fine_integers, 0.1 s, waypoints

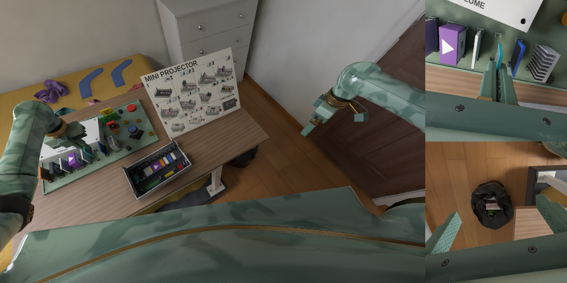R 400 -441 980, 0 0 -100, -56 83 0, 110. L 465 475 899, 1 1 -100, 40 -92 0, 3. Base. Head -8 60. Camera 100 -9 1466, 49 -7 -87, -13 -99 0
40019,-44135,98038,9167,-30014,-17,11000,46486,47513,89881,-30707,-6440,-123,268,0,0,0,-1330,10520

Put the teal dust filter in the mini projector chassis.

40027,-44139,98016,9166,-30015,-19,11000,43538,43243,93537,-30721,-6437,-46,37,7,-11,-5,-1330,10520
